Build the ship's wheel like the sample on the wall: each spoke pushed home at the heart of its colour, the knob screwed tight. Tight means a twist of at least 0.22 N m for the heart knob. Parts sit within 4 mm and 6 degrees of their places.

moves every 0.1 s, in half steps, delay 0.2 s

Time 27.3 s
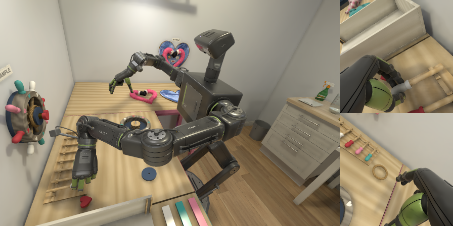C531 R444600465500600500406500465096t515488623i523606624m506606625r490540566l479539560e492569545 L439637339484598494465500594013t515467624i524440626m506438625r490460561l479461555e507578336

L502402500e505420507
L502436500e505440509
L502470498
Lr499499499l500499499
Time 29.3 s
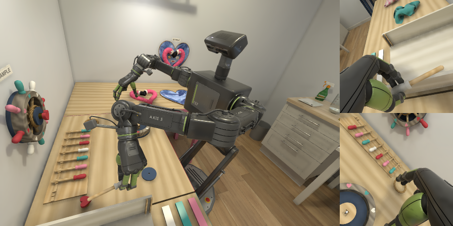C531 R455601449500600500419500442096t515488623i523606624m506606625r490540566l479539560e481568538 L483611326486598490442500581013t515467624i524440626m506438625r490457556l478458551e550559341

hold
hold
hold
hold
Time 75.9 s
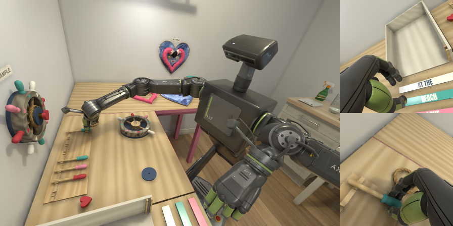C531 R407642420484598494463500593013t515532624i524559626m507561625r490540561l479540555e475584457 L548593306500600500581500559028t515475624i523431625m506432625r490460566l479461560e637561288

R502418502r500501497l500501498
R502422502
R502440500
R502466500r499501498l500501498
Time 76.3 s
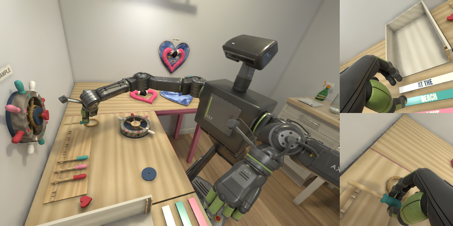C531 R407628421484598494463500593013t515532624i524559626m507561625r490541558l479540553e474578458 L549593306500600500581500559028t515475624i523431625m506432625r490460566l479461560e637561289

hold
hold
hold
B499502497
B496506487
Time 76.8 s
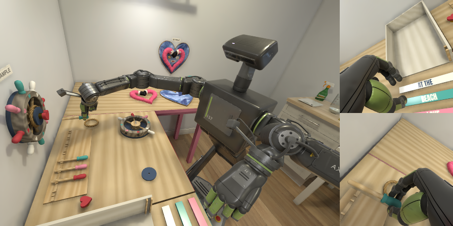C531 R407622421484598494463500593013t515532624i524559626m507561625r490542556l478542551e474575459 L548593306500600500581500559028t515475624i523431625m506432625r490460566l479461560e637561288

R502496500 B493513472
B490520458
B487526446
B484530438
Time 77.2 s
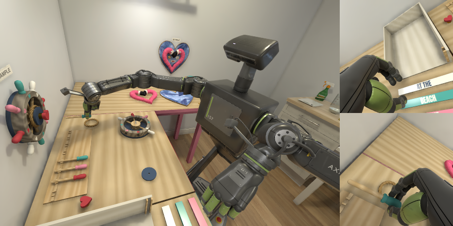C531 R410623427484599494467500594013t515532624i524559626m507561625r490542556l478542551e479575462 L546593307501600500583500555028t515475624i523431625m506432625r490460566l479461560e635561286

B483533432
B483534428
B483534428
B484533432
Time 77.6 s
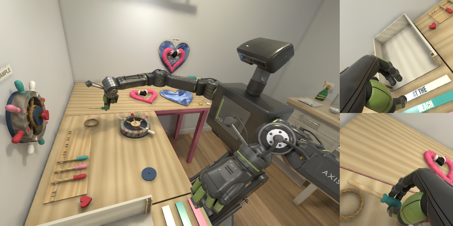C531 R428622453483598497485500599013t515532624i524559626m507561625r490542556l478542551e502575475 L541593310500600500592500539028t515475624i523431625m506432625r490460566l479461560e623561273

B485530438
B487525447
B490519459
B494513472
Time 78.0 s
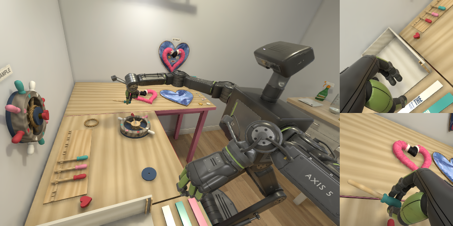C531 R454622479483598501506500600013t515532624i524559626m507561625r490542556l478542551e530575485 L534593315500600500598500519028t515475624i523431625m506432625r490460566l479461560e606561262

B497506486
hold
hold
hold
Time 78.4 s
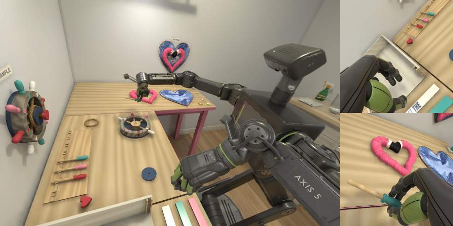C531 R467622488483598503515500599013t515532624i524559626m507561625r490542556l478542551e543575488 L531593318500600500600500510028t515475624i523431625m506432625r490460566l479461560e598561259

hold
hold
hold
hold
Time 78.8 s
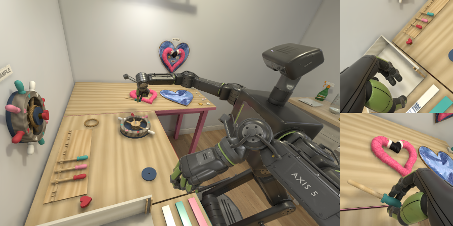C531 R466622488483598503515500599013t515532624i524559626m507561625r490542556l478542551e543575488 L531593318500600500600500510028t515475624i523431625m506432625r490460566l479461560e599561259

hold
R527500489494494501500
R553502473490486501500
R578504464486480501500
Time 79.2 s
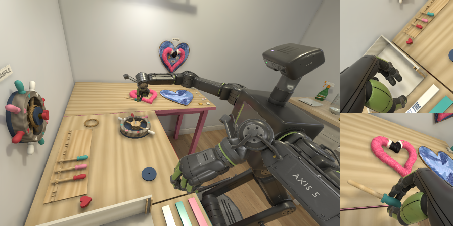C531 R467622488483598502514500599013t515532624i524559626m507561625r490542556l478542551e543575488 L531593318500600500599500510028t515475624i523431625m506432625r490460566l479461560e599561259

R593504457480476500500
R597506454478474500500
R597506452480474498500e563500553
R598508450480474496500e562494547
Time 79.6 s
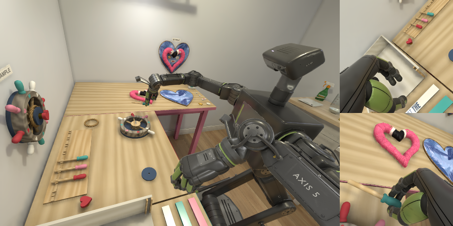C531 R484623479482598488498512599013t515532624i524559626m507561625r490542556l478542551e554576501 L531593318500600500600500510028t515475624i523431625m506432625r490460566l479461560e599561259

R596512450482474496500
R591526451488474497500
R585538454494474497500
R568544465498478498500
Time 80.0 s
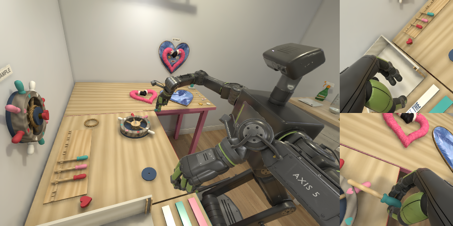C531 R504626468487595473480525595013t515532624i524559626m507561625r490542556l478542551e567576511 L531593318500600500599500510028t515475624i523431625m506432625r490460566l479461560e599561259

R549540475500482498500
R526524487
R509508495
R502500500498498500500
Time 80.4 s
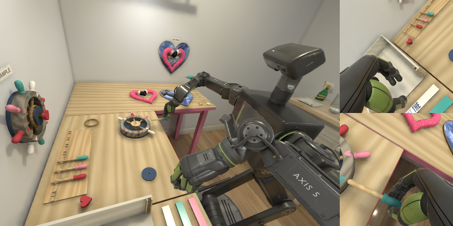C531 R518635461493595470466525590013t515532624i524559626m507561625r490542556l478542551e573579514 L531593318500600500599500510028t515475624i523431625m506432625r490460566l479461560e599561259

hold
hold
R506512503500504500500
R506526503500506500500
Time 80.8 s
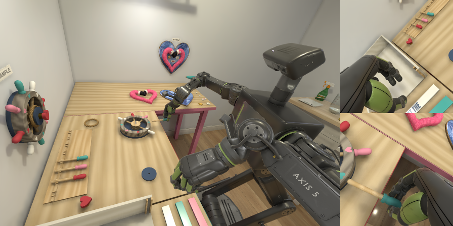C531 R518636460493595469465526590013t515532624i524559626m507561625r490542556l478542551e574579514 L531593318500600500599500510028t515475624i523431625m506432625r490460566l479461560e599561259

R500528500500504500500t503517495i497488496r500501499
R490522495
R483512492500502500500
R475502489
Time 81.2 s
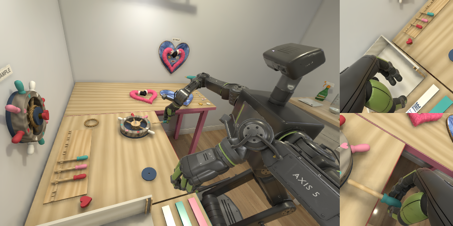C531 R517641460492595470468526591013t515532624i523559626m507561625r490542556l478542551e573581514 L531593318500600500599500510028t515475624i523431625m506432625r490460566l479461560e599561259

R465498486
R459498484
R454498481e462502476
R452498481e460498474
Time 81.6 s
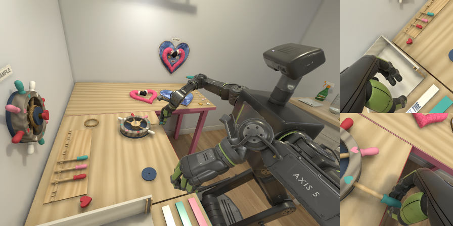C531 R511642458492595470468527591013t515531624i523559626m507560625r490543556l478542551e569582511 L531593318500600500599500510028t515475624i523431625m506432625r490460566l479461560e599561259

R457498484
R465496486
R475496489
R484498494
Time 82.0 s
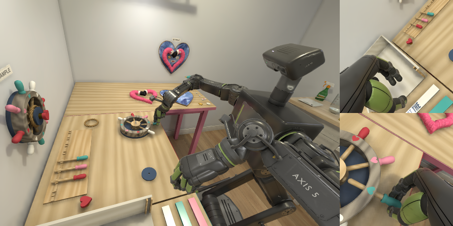C531 R501642454492595470468527591013t515531624i523559626m507560625r490543556l478542551e561582506 L531593318500600500599500510028t515475624i523431625m506432625r490460566l479461560e598561259

R494498497
hold
hold
Rt501509498i499494499m500497499
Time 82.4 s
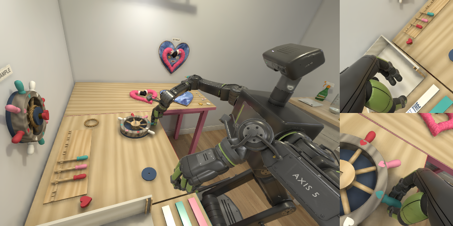C531 R498642453492595470468526591013t515531624i523559626m507560625r490543556l478542551e558583503 L531593318500600500599500510028t515475624i523431625m506432625r490460566l479461560e599561259

Rt499500500i500499500m500499500
Rt500498500i500502500m500502500
Rt500496500i500504500m500504500
Rt500493499i500511499m500508499r500499502l500499501
Ri500509499m500507500r500498506l501497503
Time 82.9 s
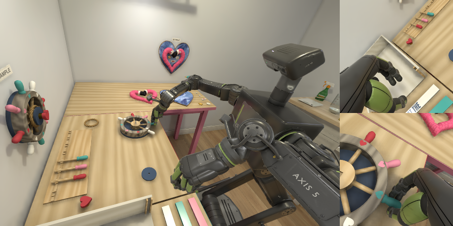C531 R498642453492595470468526591017t514529625i523560626m507562625r490543556l478542551e558583503 L531593318500600500599500510028t515475624i523431625m506432625r490460566l479461560e599561259

R500498500t500498500i500505499m500504500r500499505l501498505
Rr500499503
R502492502t501502500r500500502l500500502
R503480506r500500502l500501503
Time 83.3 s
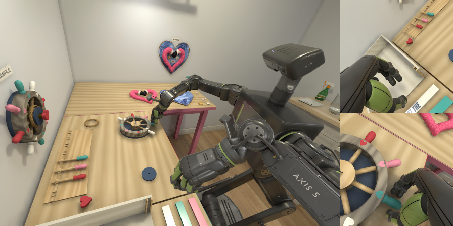C531 R498642453492595470468526591030t514524624i523569625m507569625r490541561l479539555e558583503 L531593318500600500599500510028t515475624i523431625m506432625r490460566l479461560e599561259

R503458508r500500502
R503434506r500500502l500500503
R504422504r500500502
R502424502r500500502
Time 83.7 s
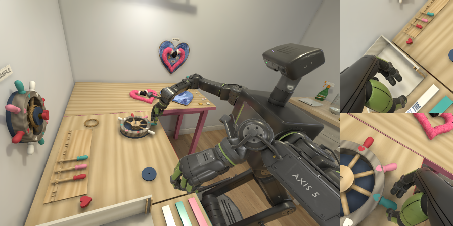C531 R498636454492595470468526591028t515526624i523569625m507569625r490541563l478540558e558581504 L531593318500600500599500510028t515475624i523431625m506432625r490460566l479461560e599561259

R502446500r500500502
R502476500l501500501
R502494500
hold
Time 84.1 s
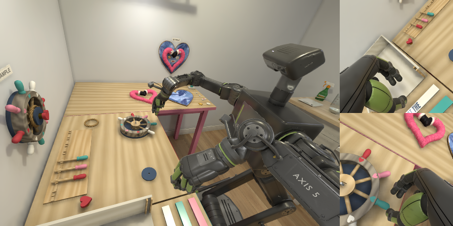C531 R498622455492595470468526591028t515526624i523569625m507569625r490541565l478539559e559577505 L531593318500600500599500510028t515475624i523431625m506432625r490460566l479461560e599561259

hold
B501498499
B505491495
B511481490
R497502508500500500500 B517471484
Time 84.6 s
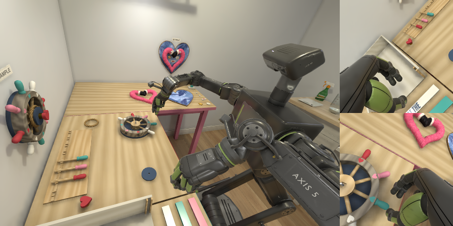C531 R498622456492595470469526591028t515526624i523569625m507569625r490541566l479539560e558577506 L530593319500600500600500509028t515475624i523431625m506432625r490460566l479461560e597561260

B522462480
B526455476
B528449473
B530445470
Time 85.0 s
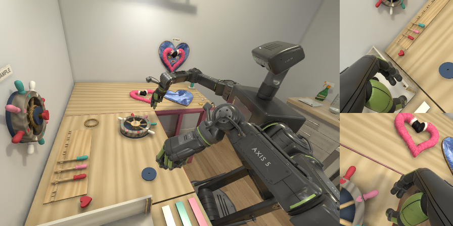C531 R493622475490595471473526593028t515526624i523569625m507569625r490541566l479539560e556577519 L518593337500600500600500504028t515475624i523431625m506432625r490460566l479461560e584561272

B531444469
B531444470
B530445471
B529448472
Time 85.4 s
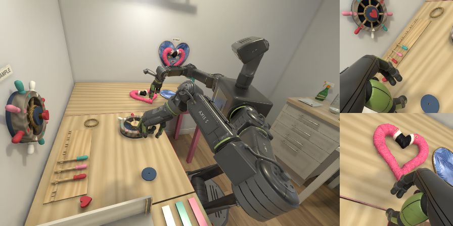C531 R485622510488595471482526595028t515526624i523569625m507569625r490541566l479539560e552577547 L498593370500600500600500495028t515475624i523431625m506432625r490460566l479461560e559561298

B526454475
B522461479
B518469483
B513478488
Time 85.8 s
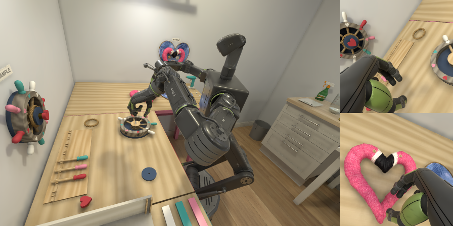C531 R481623545485595472490527596028t515526624i523569625m507569625r490541566l479539560e552576579 L481593405500600499599500487028t515475624i523431625m506432625r490460566l479461560e534561330

B507488493
hold
hold
hold
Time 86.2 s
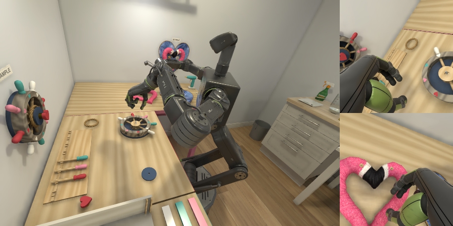C531 R481622554485595473493526596028t515526624i523569625m507569625r490541566l479539560e552576586 L477593414500600499599500484028t515475624i523431625m506432625r490460566l479461560e528561338

hold
hold
hold
hold
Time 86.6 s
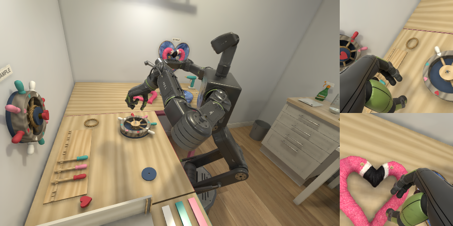C531 R481622553485595473492526596028t515526624i523569625m507569625r490541566l479539560e552577586 L477593413500600500599500484028t515475624i523431625m506432625r490460566l479461560e528561338

hold
hold
hold
R502492500508486497500 L487508489502484500500
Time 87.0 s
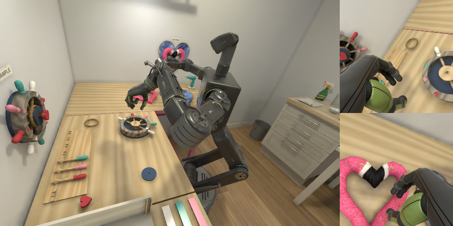C531 R481622553485595473492526596028t515526624i523569625m507569625r490541566l479539560e552577586 L478593413500600500599500484028t515475624i523431625m506432625r490460566l479461560e528561338

R500486502517468494500 L470520475504464500500
R500480502523454492500 L456530463506448501500
R502476500527446493500 L446534456508438501500
R504474500529440495500 L445538452508434501500
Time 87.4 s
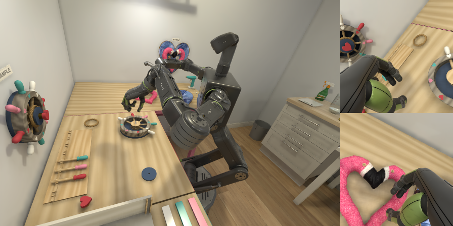C531 R481620554491597479478518596028t515526624i523569625m507569625r490541566l479539560e551576586 L473596410500600502600500502028t515475624i523431625m506432625r490460566l479461560e527562339

R506474503526438497500 L445538452508434503500
R507474507518442500500 L446536454508434505500e472504521
R505476507508448501500 L446536454505432507500e469500523
R504484504502464500500 L444536454505432507500
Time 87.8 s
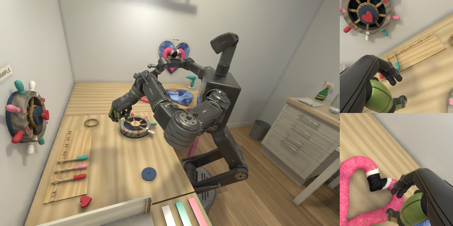C531 R482615555500600498438502579028t515526624i523569625m507569625r490541566l479539560e554574587 L460604399497600508587499550028t515475624i523431625m506432625r490460566l479461560e523564341

R504494502500484500500 L444538456505434507500
R502496500 L444538456503434506500
R500498498500498500500 L444540456501432506500
L446542456499432506500
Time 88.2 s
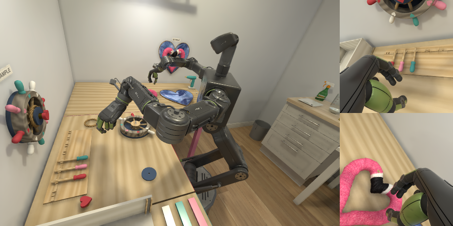C531 R482613556500600500423500563028t515526624i523569625m507569625r490541566l479539560e560573590 L447613390488599508551499586028t515475624i523431625m506432625r490460566l479461560e515566347

L450544459500434504500
L454550463500434502500e451520563
L457554467500434500500
L465550472500444502500
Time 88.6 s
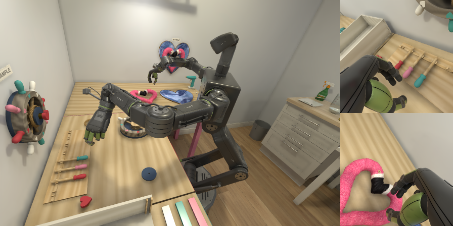C531 R482613556500600500422500563028t515526624i523569625m507569625r490541566l479539560e560573590 L435623380483599501503500600028t515475624i523431625m506432625r490460566l479461560e505570357

L478540480500458502500
L489520487498476502500
hold
L502498498500500500500
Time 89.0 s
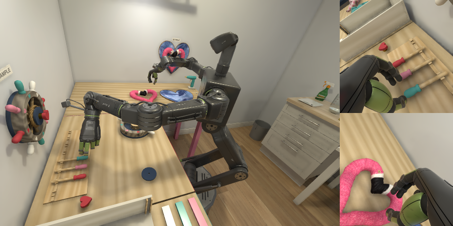C531 R482613556500600500422500563028t515526624i523569625m507569625r490541566l479539560e560572590 L428634375484599494465500594028t515475624i523431625m506432625r490460566l479461560e497576371

hold
hold
L502498500
hold
L498506498
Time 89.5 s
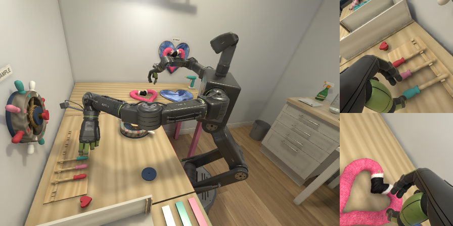C531 R482613556500600500422500563028t515526624i523569625m507569625r490541566l479539560e561572590 L428634375484599494464500593028t515475624i523431625m506432625r490460566l479461560e496577372

L492520497500502500500
L490534499
L492542499500502502500
L498538500
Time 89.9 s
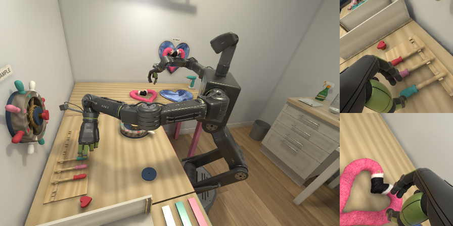C531 R482613556500600500422500563028t515526624i523569625m507569625r490541566l479539560e561572590 L426637374484599494465500594028t515475624i523431625m506432625r490460566l479461560e496578373

L502526498
L502514498
hold
hold
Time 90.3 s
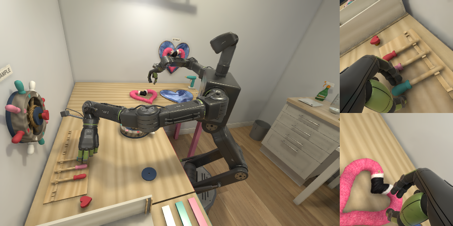C531 R482613556500600500422500563028t515526624i523569625m507569625r490541566l479539560e560572590 L425645374484598494466500594028t515475624i523431625m506432625r490460566l479461560e495582375

Lm501500501
hold
Lt500495500i500504500m500504500
Lm500505500
Lt500495500i500505500
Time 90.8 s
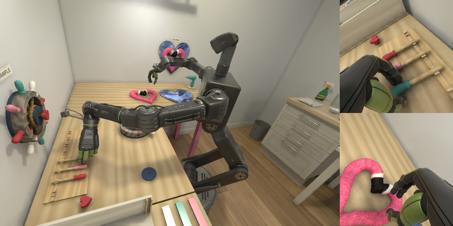C531 R482613556500600500422500563028t515526624i523569625m507569625r490541566l479539560e561572590 L425645374483598494466500594028t515475624i523431625m507432625r490460566l479461560e495582376

Lt500496500i500505500m500504500
Lt500496500i500505500m500504500
Lt500496500i500505500m500505500
Lt500498500i500501500m500501500
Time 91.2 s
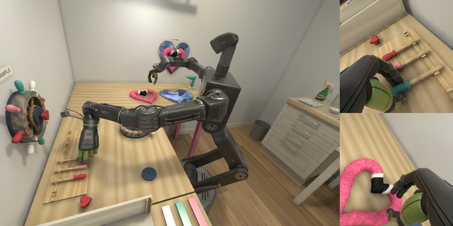C531 R482613556500600500422500563028t515526624i523569625m507569625r490541566l479539560e560572590 L425645374483598494466500594017t515469624i524437625m506437625r490460566l479461560e495582376

Lt500491497i499503498m500503498r500500499l500499498
Lt501484495i499506498m499505497r500500497l501500497
Lt502482494i499508498m499507497
L502494498i499509498m499508497r500500497l501499497
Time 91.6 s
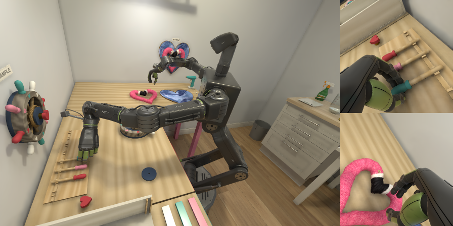C531 R482613556500600500422500563028t515526624i523569625m507569625r490541566l479539560e560572590 L425645374483598494466500594014t515468625i523439625m507438625r490460565l479461559e495582376

L502484498i499509497m500509497r500500497l501500497
L502466500500506500500
L502446504500522500500r500500497l500500498e511464471
L501434508500540500500
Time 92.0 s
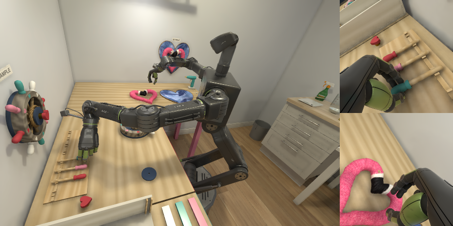C531 R482613556500600500422500563028t515526624i523569625m507569625r490541566l479539560e560572590 L425643374483598494466500594013t515467624i524439626m506438625r490460561l479461555e495582375

L503436512500556500500r500499497l500500498
L502444518500564500500
L499448526500566500500l500499498
L499450532500568500500
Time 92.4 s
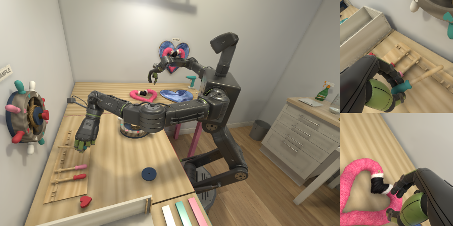C531 R482613556500600500422500563028t515526624i523569625m507569625r490541566l479539560e561572590 L425630377482598500499500600013t515467624i524440625m507439625r490460559l479460553e499574366

L500452536500568500500r499499499e528478463
L500458538502566500500e525480468
L498462540502566500500e523484474
L500472540500568500500i498508497r500499499l500499499
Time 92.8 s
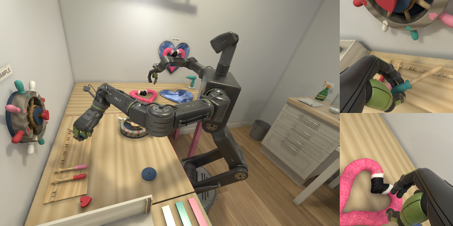C531 R482613556500600500422500563028t515526624i523569625m507569625r490541566l479539560e560572590 L425619385485598508549500587013t515467624i524440625m507439625r490459557l479459552e506569357

L500476542500568500500
L498482542500568500500
L498492542500566500500
L498500542500566500500
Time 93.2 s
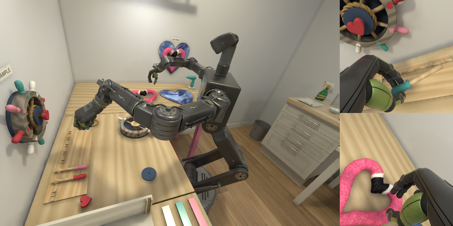C531 R482613556500600500422500563028t515526624i523569625m507569625r490541566l479539560e560573590 L425614394491598515585500552013t515467624i524439625m507439625r490458556l478458551e510567351

L498506542500568500500e500506500
L498514542500568502500e498506504
Re500496502 L498520542500568502500
L500526542500566500500
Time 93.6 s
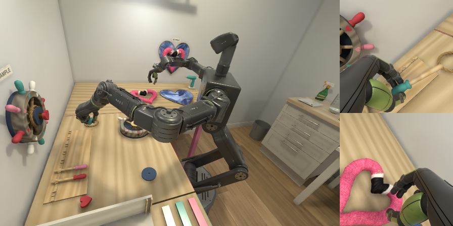C531 R482613556500600500422500563028t515526624i523569625m507569625r490541566l479539560e560573590 L424615404500599517600499504013t515467624i524439625m507439625r490458556l478458551e511569350

L498530542500566500500
L500544540500568500500
L500542540500568502500
L500544538500568502500
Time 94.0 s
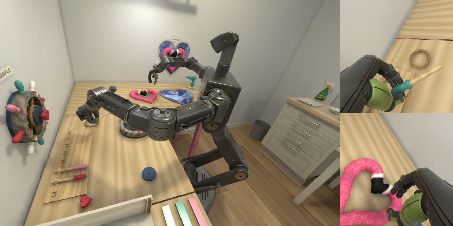C531 R482613556500600500422500563028t515526624i523569625m507569625r490541566l479539560e560572590 L423622413509598515589499455013t515467624i523439625m507439625r490458556l478458551e507572355

L500544534500568500500
L501540530500564500500
L502530524500552502500
L502518516500536502500
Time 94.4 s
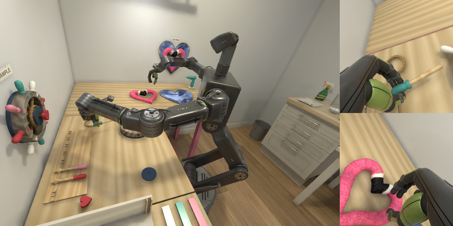C531 R482613556500600500422500563028t515526624i523569625m507569625r490541566l479539560e561572590 L423632421516598510556500417013t515467624i523439625m507439625r490458556l478458551e499580368

L502506504500518502500
L502500498
hold
L502498498
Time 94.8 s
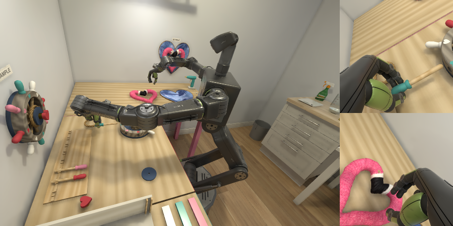C531 R482613556500600500422500563028t515526624i523569625m507569625r490541566l479539560e561572590 L423635424516598507536500407013t515467624i523439625m507439625r490458556l478458551e493583380

hold
L502500500
L500512500500504498500
L500526502500508496500
